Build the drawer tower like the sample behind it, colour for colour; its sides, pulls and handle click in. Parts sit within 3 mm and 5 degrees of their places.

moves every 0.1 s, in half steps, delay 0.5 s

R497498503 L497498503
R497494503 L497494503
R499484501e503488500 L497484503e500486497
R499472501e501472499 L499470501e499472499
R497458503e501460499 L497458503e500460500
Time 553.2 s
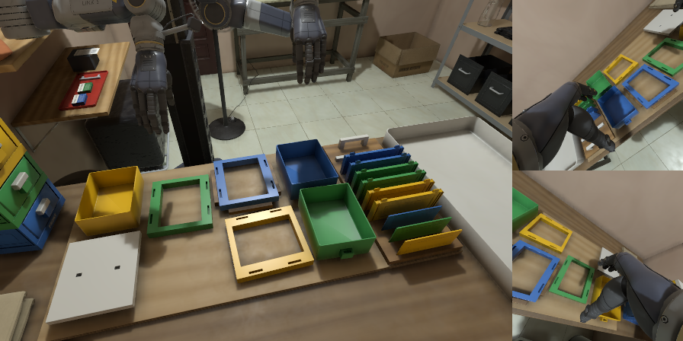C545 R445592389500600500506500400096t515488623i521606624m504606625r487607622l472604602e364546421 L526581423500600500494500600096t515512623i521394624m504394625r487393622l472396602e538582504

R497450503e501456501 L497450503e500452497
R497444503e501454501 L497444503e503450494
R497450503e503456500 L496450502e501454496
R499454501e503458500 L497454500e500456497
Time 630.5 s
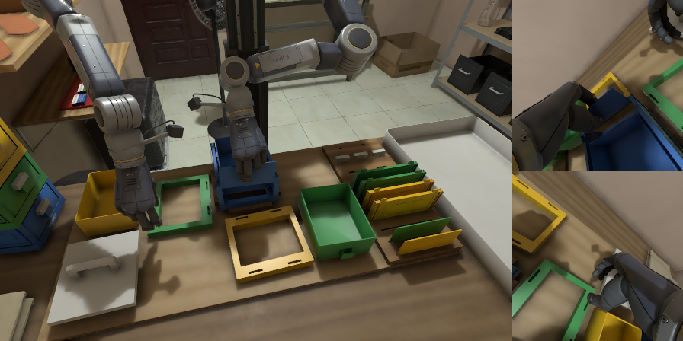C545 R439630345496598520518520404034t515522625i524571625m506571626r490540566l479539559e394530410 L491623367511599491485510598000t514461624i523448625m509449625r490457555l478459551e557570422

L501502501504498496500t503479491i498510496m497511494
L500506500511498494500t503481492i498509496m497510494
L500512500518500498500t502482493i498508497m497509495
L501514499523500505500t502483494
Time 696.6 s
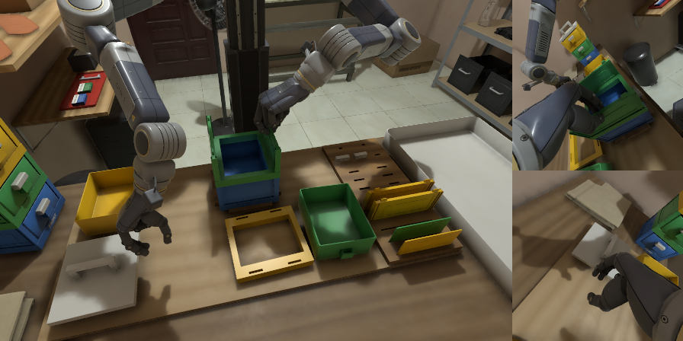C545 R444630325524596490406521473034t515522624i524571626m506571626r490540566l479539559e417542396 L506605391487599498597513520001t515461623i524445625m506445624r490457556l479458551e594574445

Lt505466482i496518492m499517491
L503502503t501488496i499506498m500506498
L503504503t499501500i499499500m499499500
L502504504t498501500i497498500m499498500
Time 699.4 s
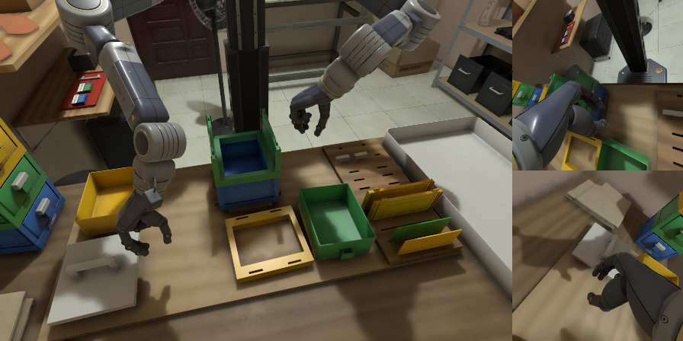C545 R444630325524596490406521473034t515522624i524571626m506571626r490540566l479539559e417542396 L532606389508599492575489435022t515472625i524434625m506435625r490460566l479460560e593559433

L517524467490536493500
L517524467490536493500
L516528468491536495500e472486480
L513544474493530496500
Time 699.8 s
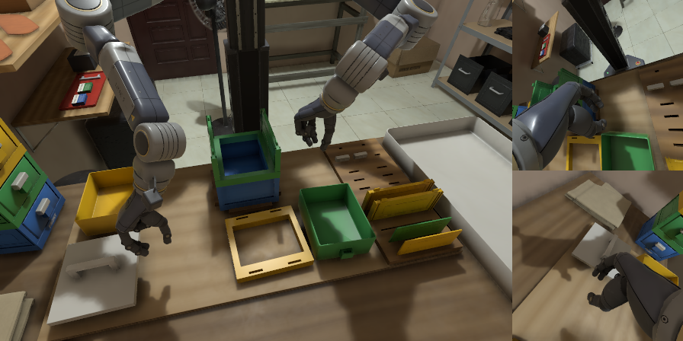C545 R444630325524596490406521473034t515522624i524571626m506571626r490540566l479539559e417542396 L536612382508598484554482418022t515472625i524434625m506435625r490460566l479460560e589556428

L509558481494522497500
L505552491496512499500
L503532500
L502514504
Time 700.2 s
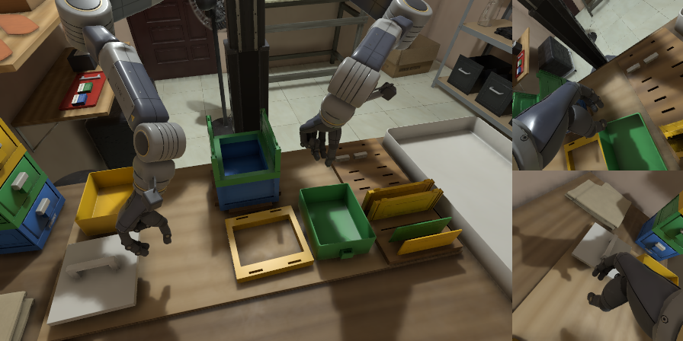C545 R444630325524596490406521473034t515522624i524571626m506571626r490540566l479539559e417542396 L540617374507597475528474408022t515472625i524434625m506435625r490460566l479460560e583554423

L502504504500500500500
hold
hold
L499508504
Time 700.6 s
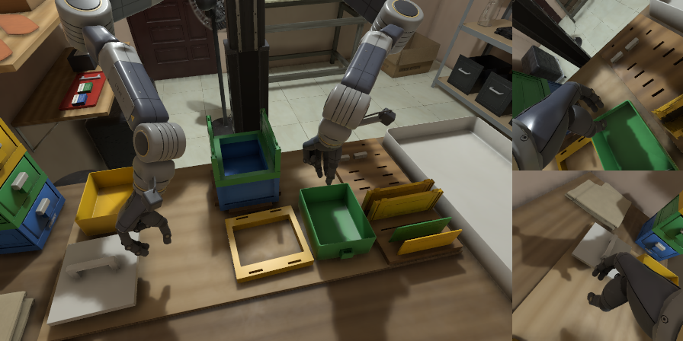C545 R444630325524596490406521473034t515522624i524571626m506571626r490540566l479539559e417542396 L541628370505596471515471406022t515472625i524434625m506435625r490460566l479460560e578556422

L499518504
L500528503
L500534503
L502532504
L502524504
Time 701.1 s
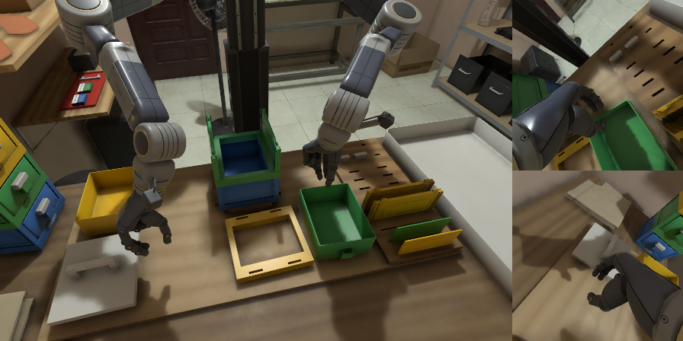C545 R444630325524596490406521473034t515522624i524571626m506571626r490540566l479539559e417542396 L541629370505596471515471406022t515472625i524434625m506435625r490460566l479460560e578557422

L500512503
L500502503
hold
hold
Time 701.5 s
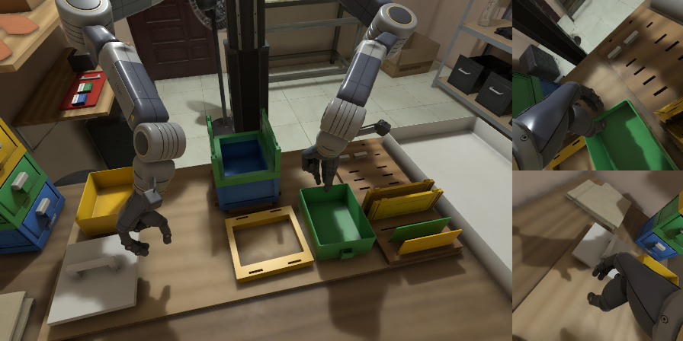C545 R444630325524596490406521473034t515522624i524571626m506571626r490540566l479539559e417542396 L541635370505596471515471405022t515472625i524434625m506435625r490460566l479460560e576560422

Lt500494500i500504500m500505500
hold
Lt500494500i500505500m500505500
Lt500494500i500505500m500505500
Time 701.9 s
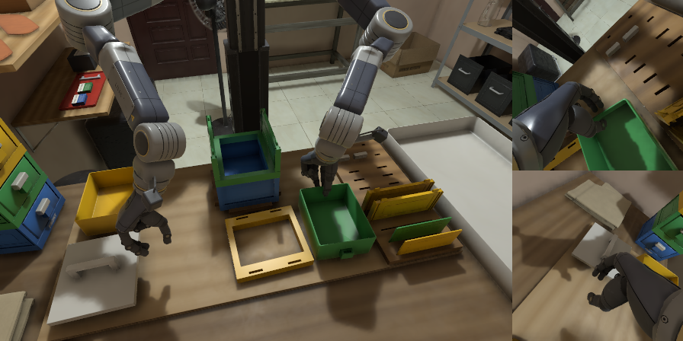C545 R444630325524596490406521473034t515522624i524571626m506571626r490540566l479539559e417542396 L541639370505596471515471406022t515472625i524434625m506435625r490460566l479460560e574561422

Lt500495500i500505500m501505500
Lt500494500i500505500m501505500
Lt500494500i500505500m500505500
Lt500499500i500505500m500505500
Lt500500499i499505500m500501499
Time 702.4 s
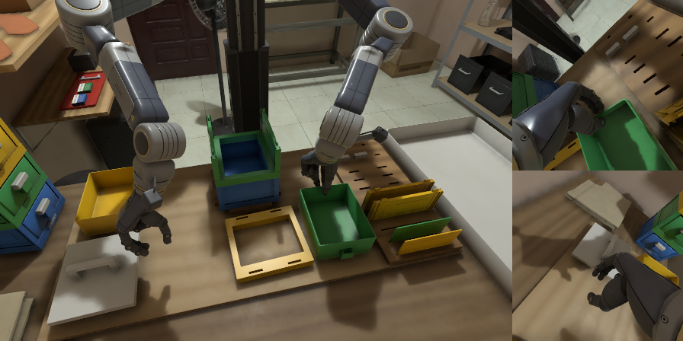C545 R444630325524596490406521473034t515522624i524571626m506571626r490540566l479539559e417542396 L541639370505596471515471406013t515467625i524438625m506439625r490460566l479460560e574561422

Lt501488496i499503498m499505497r500500499l500500499
Lt502478492i498506497m499507496r500500497l500500497
Lt503472489i498508496m499510495l501500497
L500492503t503475489i497510495r500500497
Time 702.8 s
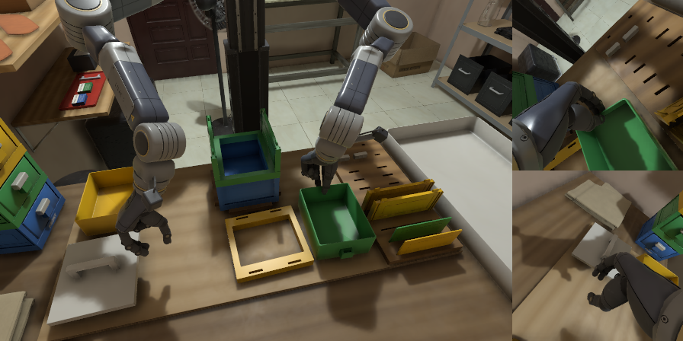C545 R444630325524596490406521473034t515522624i524571626m506571626r490540566l479539559e417542396 L541638370505596471515471406002t515461625i524444626m507445626r490460566l479460560e574561422

L500478503m499511494r500500497l501499498e504486496
L500450503l500500498e514474494
L502420504t503477490i498510496r500500497l500500498e522462493
L497398506500492500500r500500497l500500498
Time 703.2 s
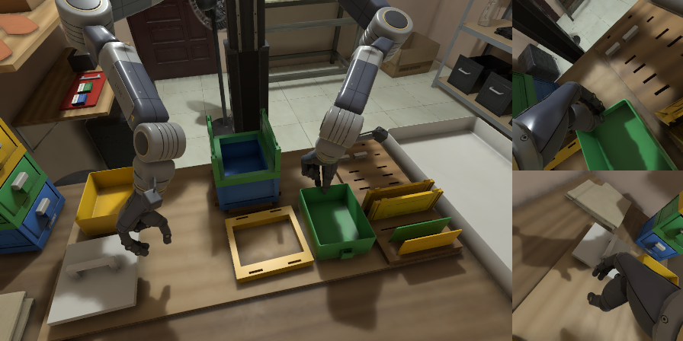C545 R444630325524596490406521473034t515522624i524571626m506571626r490540566l479539559e417542396 L541639370505596471515471406000t515460625i524446625m506446625r490460565l478460558e574561422

L489388509500478500500
L481404515500466500500r500499497l500499498
L475440518501458499500
L474466519501454499500
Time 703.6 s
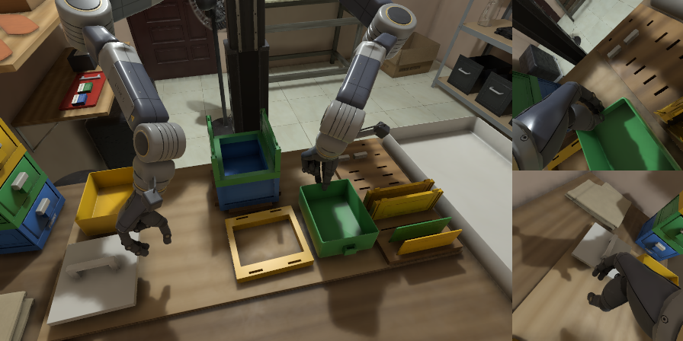C545 R444630325524596490406521473034t515522624i524571626m506571626r490540566l479539559e417542396 L541633370505596471515471405000t515459624i523446625m506446625r490460561l479460555e576558422

L475474518501452499500r499499499l500499499e507498504
L475476518500452500500e510498504
L475476518500454500500e509502505
L475476518501454499500t502477490r500498499e509500505
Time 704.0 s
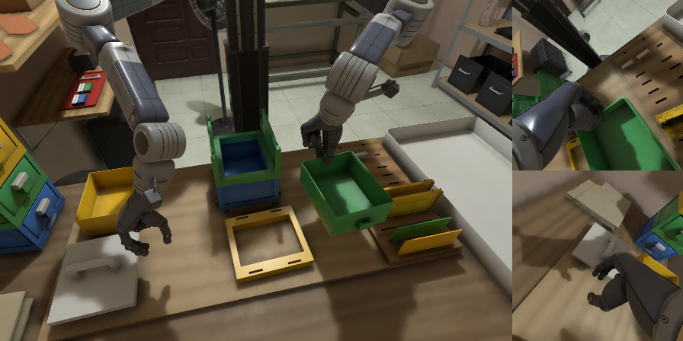C545 R444630325524596490406521473034t515522624i524571626m506571626r490540566l479539559e417542396 L539612372509596473528471409000t515459624i523446625m506446625r491460558l479460553e582551422

L475476518501452499500
L475476518501452499500
L475474518501454499500
L475474518501454499500
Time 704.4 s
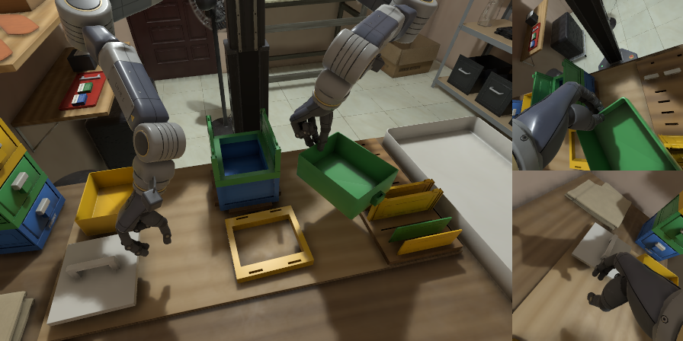C545 R444630325524596490406521473034t515522624i524571626m506571626r490540566l479539559e417542396 L533606376518596479558472424000t515459624i523445625m506446625r490458557l478458552e584551423

L475476518499452499500
L477476516499452499500e507498504
L476476514501454499500e509490502
L476476511503454500500
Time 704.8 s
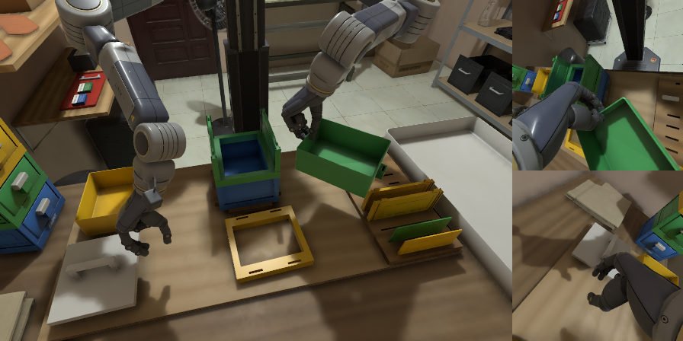C545 R444630325524596490406521473034t515522624i524571626m506571626r490540566l479539559e417542396 L528601379525596488581472448000t514459624i523446625m506446625r490457556l478458551e586551424

L476474508501452499500
L476474505500452500500
L475476504501454501500
L477476501501454501500
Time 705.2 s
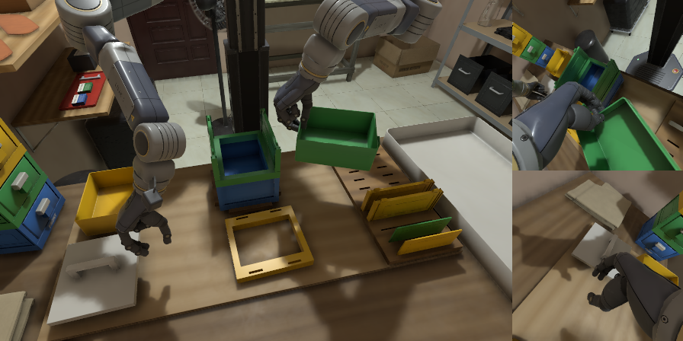C545 R444630325524596490406521473034t515522624i524571626m506571626r490540566l479539559e417542396 L523595383528596498594472479000t514459624i523446625m506446625r490457556l478458551e588552426

L477474498501454499500e493484490
L476474494501452499500e490480488
L474476493501452501500e491480489
L476476491501454501500
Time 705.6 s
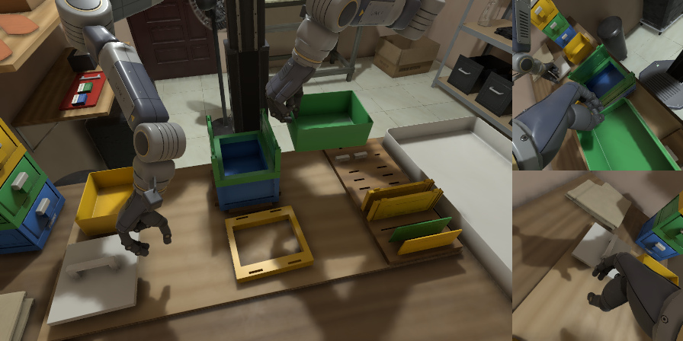C545 R444630325524596490406521473034t515522624i524571626m506571626r490540566l479539559e417542396 L517590384527596509595472512000t514459624i523446625m506446625r490457556l478458551e589550425

L477476490501454501500
L475474488501452501500
L477474490501452501500
L477476490501454501500
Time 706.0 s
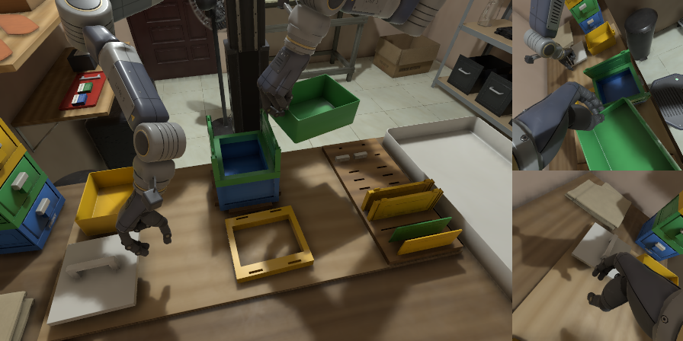C545 R444630325524596490406521473034t515522624i524571626m506571626r490540566l479539559e417542396 L513586384523596517587472540000t514459624i523446625m506446625r490457556l478458551e587547424

L477476490501454501500e478476485
L478474488500452500500e474474484
L477474490501452501500e471476484
L477476490501454501500e468476484
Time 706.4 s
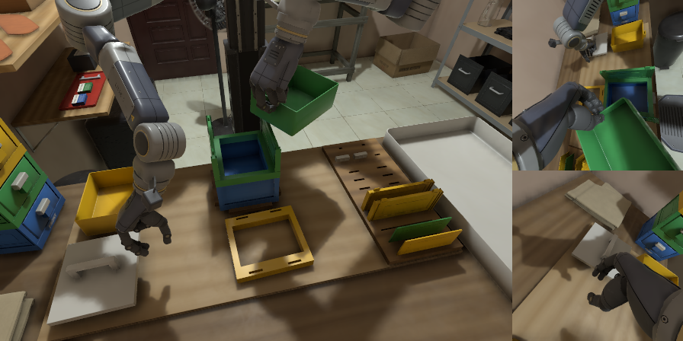C545 R444630325524596490406521473034t515522624i524571626m506571626r490540566l479539559e417542396 L506580381513596526565472571000t514459624i523446625m506446625r490457556l478458551e584543421

L477476490503454500500e461476483
L477484490501454501500e464482486
L477498490501454501500t501477490
L481526494501462501500
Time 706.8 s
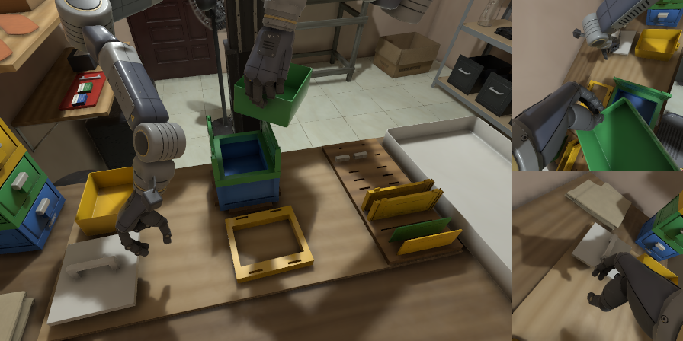C545 R444630325524596490406521473034t515522624i524571626m506571626r490540566l479539559e417542396 L501575378502596529537472589000t514459624i523446625m506446625r490457556l478458551e579539418

L489558498501474501500
L497566500500486500500
L500548503500496500500
L502526504
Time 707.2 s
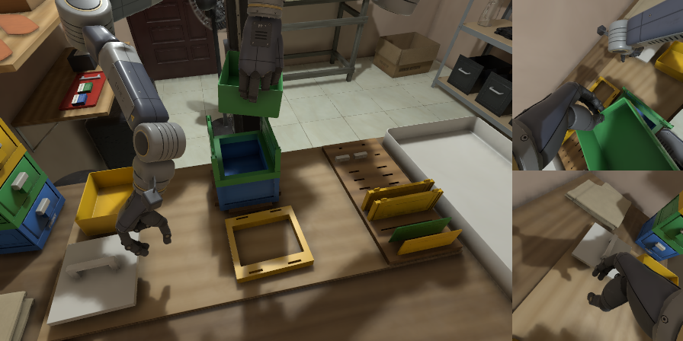C545 R444630325524596490406521473034t515522624i524571626m506571626r490540566l479539559e417542396 L495571375491595529504472596000t514459624i523446625m506446625r490457556l478458551e572534415

L502514504e500500500
L500508503e504498501
hold
hold
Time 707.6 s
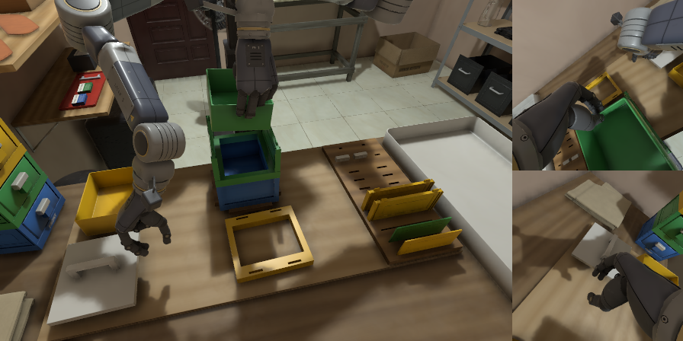C545 R444630325524596490406521473034t515522624i524571626m506571626r490540566l479539559e417542396 L491581373485595527484471594000t514459624i523446625m506446625r490457556l478458551e568539414

hold
hold
L503496503
hold
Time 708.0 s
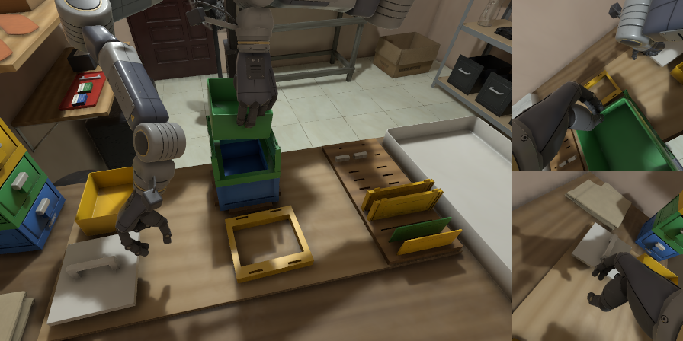C545 R444630325524596490406521473034t515522624i524571626m506571626r490540566l479539559e417542396 L491585374485595526484471594000t514459624i523446625m506446625r490457556l478458551e568540414

L503498506
hold
L503498503
hold
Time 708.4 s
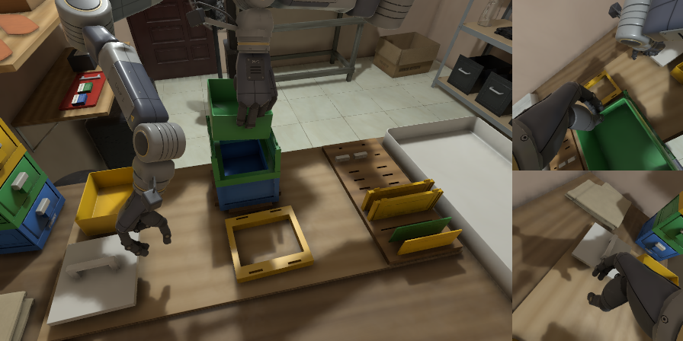C545 R444630325524596490406521473034t515522624i524571626m506571626r490540566l479539559e417542396 L491586373485595526484471594000t514459624i523446625m506446625r490457556l478458551e568540414

hold
L502504504
L500510506500500497500
L499518504
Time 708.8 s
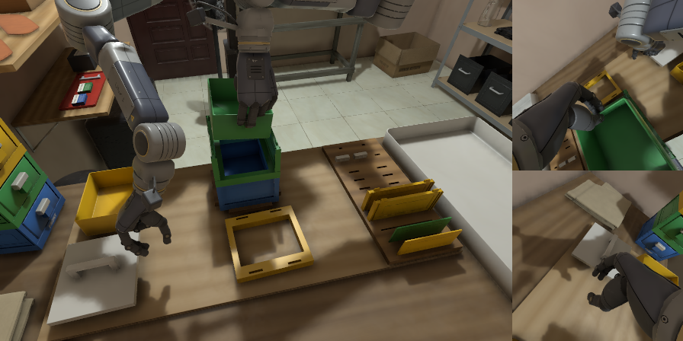C545 R444630325524596490406521473034t515522624i524571626m506571626r490540566l479539559e417542396 L491585374485595526484471594000t514459624i523446625m506446625r490457556l478458551e568540414

L500522503
L507518504
L512508505
L507504504501500496500
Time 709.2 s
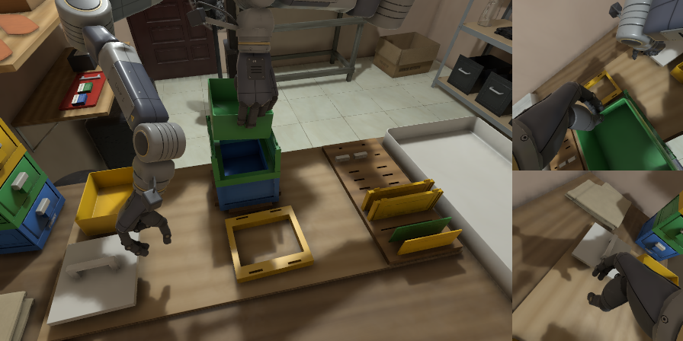C545 R444630325524596490406521473034t515522624i524571626m506571626r490540566l479539559e417542396 L491586374485595526484471594000t514459624i523446625m506446625r490457556l478458551e568541414

L499506501502500491500
L492512500504500487500
L489518500502500486500
L493526502501500490500
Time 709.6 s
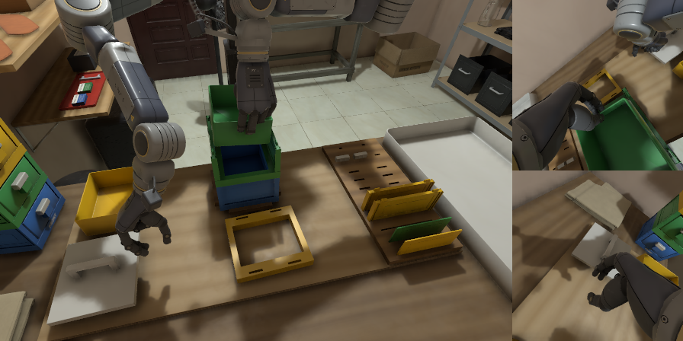C545 R444630325524596490406521473034t515522624i524571626m506571626r490540566l479539559e417542396 L492590374486595526484472594000t514459624i523446625m506446625r490457556l478458551e568543414

L497534503
L503540503e496516502
L503542503e500514503
L503538503
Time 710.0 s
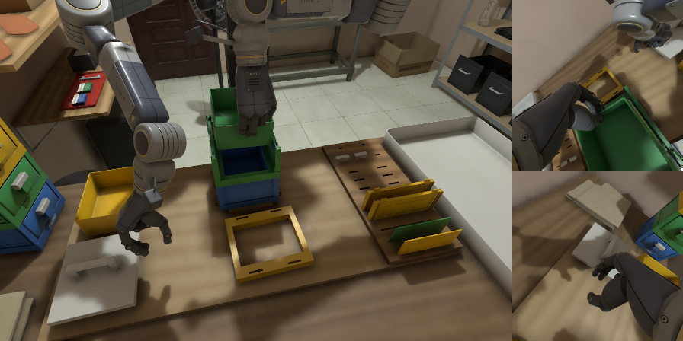C545 R444630325524596490406521473034t515522624i524571626m506571626r490540566l479539559e417542396 L492592374491596528482471594000t514459624i523446625m506446625r490457556l478458551e565542413

L500530503
L500520503
L502510504
L502504504
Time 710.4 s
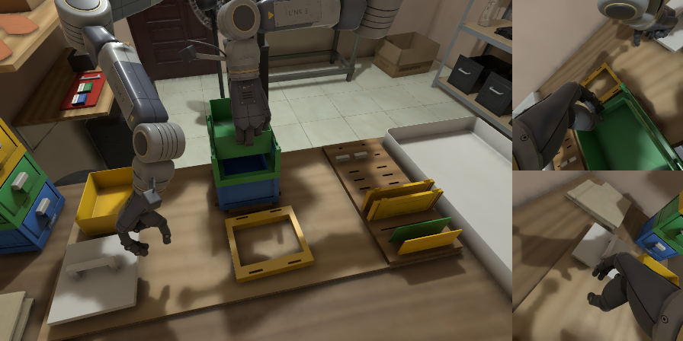C545 R444630325524596490406521473034t515522624i524571626m506571626r490540566l479539559e417542396 L491600374496596528481472594000t514459624i523446625m506446625r490457556l478458551e562545413

hold
hold
L503500503500500500500t501489496i499505498m500506497
Lt500501500i500501500m500501500
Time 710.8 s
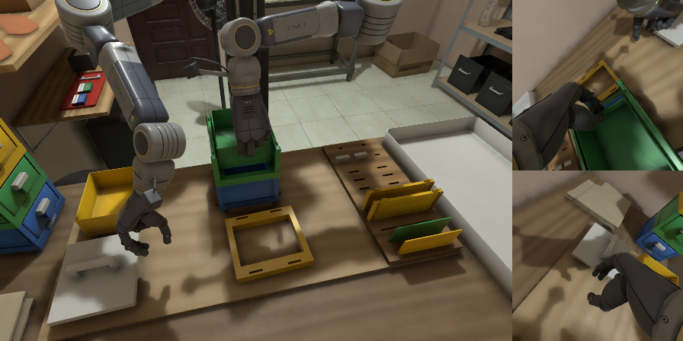C545 R444630325524596490406521473034t515522624i524571626m506571626r490540566l479539559e417542396 L491607374496596528481472594000t514459624i523446625m506446625r490457556l478458551e562548414

Lt500501500i500498500m500498500
Lt500502500i500497500m500497500
Lt500502500i500496500m500496500
Lt500508499i500493500m500493500r500501502l500501501
Li500495500r500504503l500500503
L500498503t501505500r500501505l500501504
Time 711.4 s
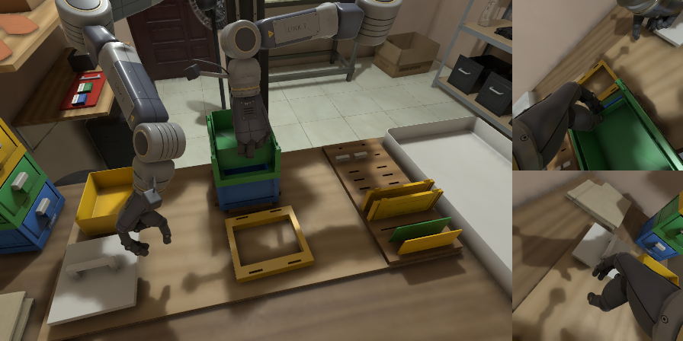C545 R444630325524596490406521473034t515522624i524571626m506571626r490540566l479539559e417542396 L491608374496596528481472594000t514460625i523446625m507446625r490457556l478458551e562548414

Lm500499500r500501503
Lr500499505l501503504
L503492503i501500500l501502503
L503480503r500499503l501501503
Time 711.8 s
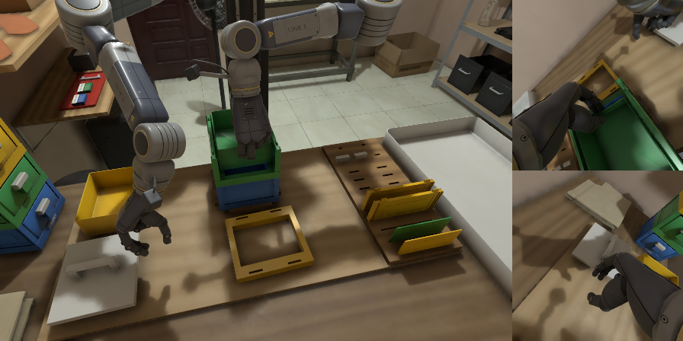C545 R444630325524596490406521473034t515522624i524571626m506571626r490540566l479539559e417542396 L491608374496596528481472594008t514464625i523441625m506441625r490457556l478458551e562548414

L501462501r500500502
L501442501l500500501
L513426501497500500500l500500501e508462494
L532416494496500499500r500501501e528456499
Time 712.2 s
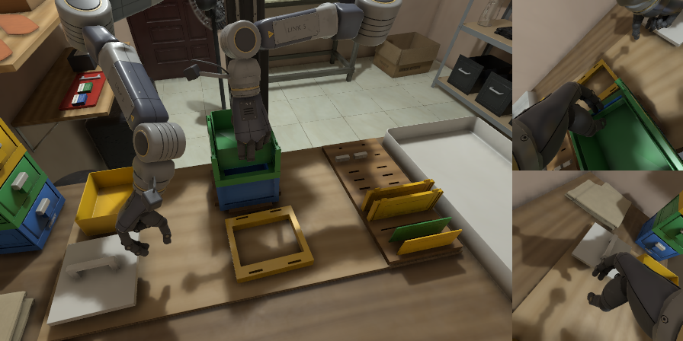C545 R444630325524596490406521473034t515522624i524571626m506571626r490540566l479539559e417542396 L491608374496596528481472594016t515469625i523438625m506437625r490459561l478459555e562548414

L559432484493500499500e544464505
L584468477492500500500
L602502472490500499500
L606522470489500498500
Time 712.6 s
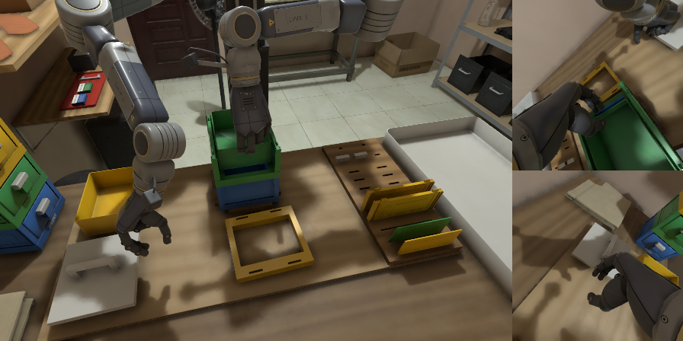C545 R444630325524596490406521473034t515522624i524571626m506571626r490540566l479539559e417542396 L491600374496596528481472594016t515469625i524438625m506437625r490459565l479461559e562545413

L604526471489500498500e572514537
L601528471489500498500e565512539
L601528471489500498500e564512543
L602528469489498498500
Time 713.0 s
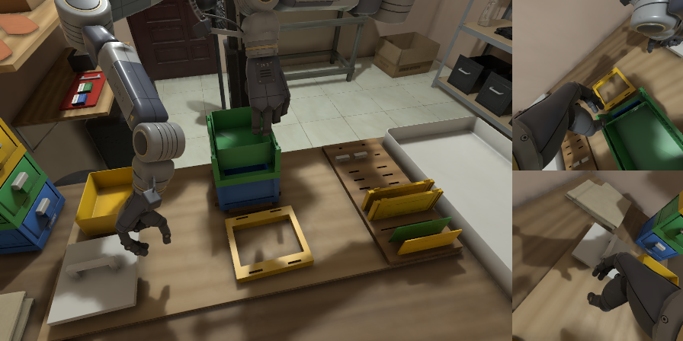C545 R444630325524596490406521473034t515522624i524571626m506571626r490540566l479539559e417542396 L502587370496597523481477595016t515469625i524438625m506437625r490460566l479461560e572538415

L604528471489498498500
L604526471487500499500
L604528471486500498500e541518547
L601528471487500496500e533510538
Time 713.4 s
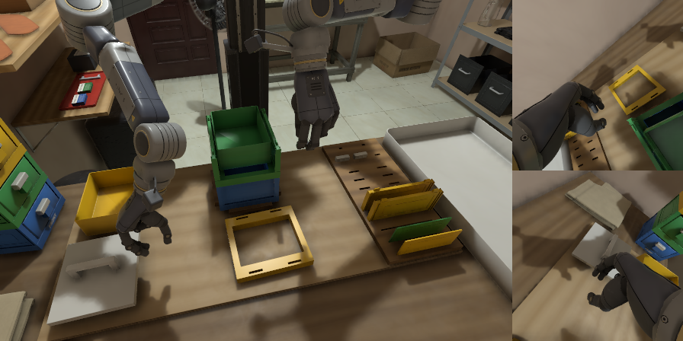C545 R444630325524596490406521473034t515522624i524571626m506571626r490540566l479539559e417542396 L525593363498599515480485597016t515469625i524438625m506437625r490460566l479461560e588542423

L601528471489500498500e527512536
L601528471487500499500e523518535
L601528471487500499500
L599534472489498498500
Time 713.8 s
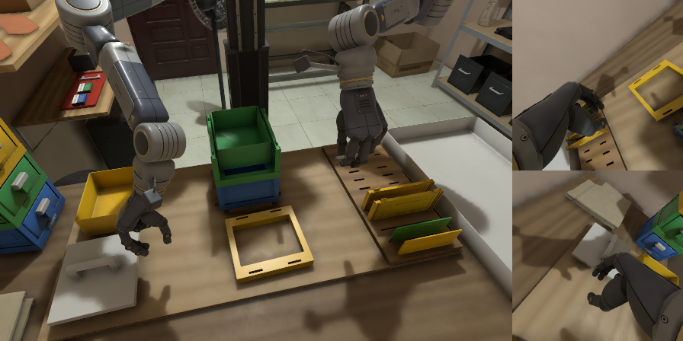C545 R444630325524596490406521473034t515522624i524571626m506571626r490540566l479539559e416542396 L547599355499600506480493598016t515469625i524438625m506437625r490460566l479461560e600546433

L591546472489498498500
L574566479489500498500e493532507
L552576485e486532501
L528574493496500499500e481534494
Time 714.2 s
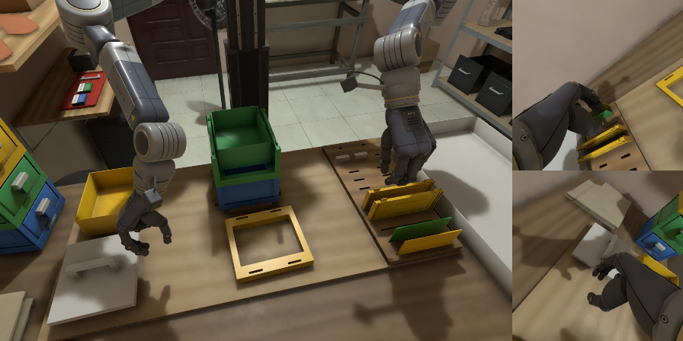C545 R444630325524596490406521473034t515522624i524571626m506571626r490540566l479539559e417542396 L569605348501600497480503598016t515469625i524438625m506437625r490460566l479461560e607549442

L508564500e480532492
L501552501e481524491
L499538501
L497528503
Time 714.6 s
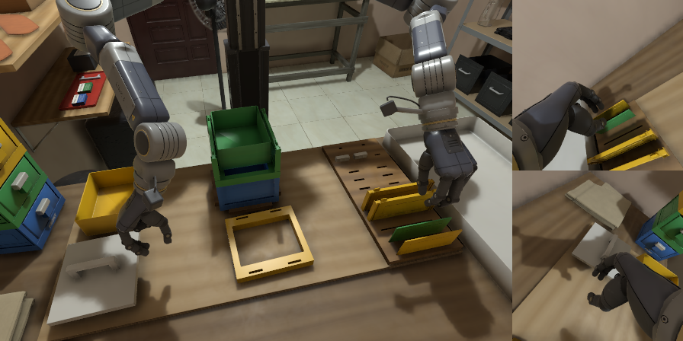C545 R444630325524597490406521473034t515522624i524571626m506571626r490540566l479539559e417542396 L589616342502599490479510597016t515469625i524438625m506437625r490460566l479461560e608555447

L497518503
L499508501
hold
hold
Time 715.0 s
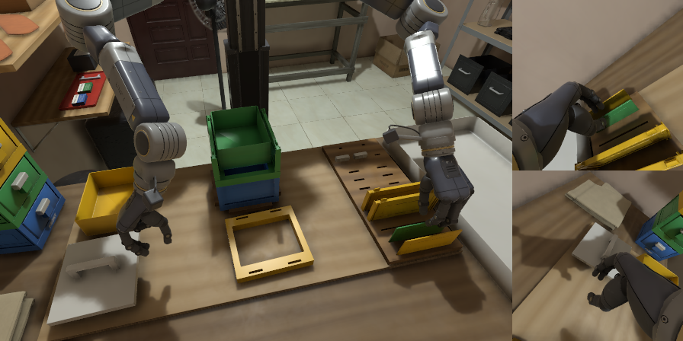C545 R444630325524597490406521473034t515522624i524571626m506571626r490540566l479539559e417542396 L593631340502599488480512597016t515469625i524438625m506437625r490460566l479461560e604561446

hold
L499498504
Lt500494500i500504500m500505500
hold
